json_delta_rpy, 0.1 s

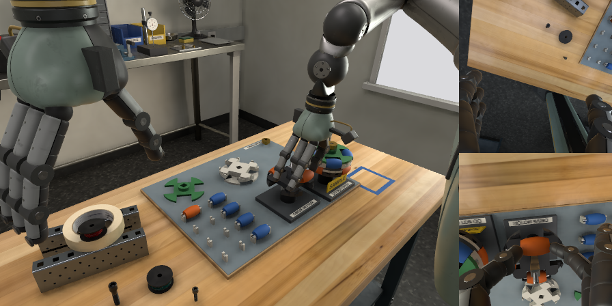R 372 -180 135, 3 6 -100, 25 97 6, 33, tips 0 -25 144, 23 84 143, 0 26 147, -23 78 145. L 429 278 338, 0 0 -100, 0 -100 0, 126, tips 0 76 145, 23 -74 147, 0 -74 147, -23 -74 147. Base. Camera 168 413 513, 51 -71 -49, -81 -58 0

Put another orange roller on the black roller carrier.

{"right": {"position": {"x": -0.5, "y": -0.3, "z": -1.0}, "grip": 0.14}, "left": {"position": {"x": 0.5, "y": 0.3, "z": -0.3}}}
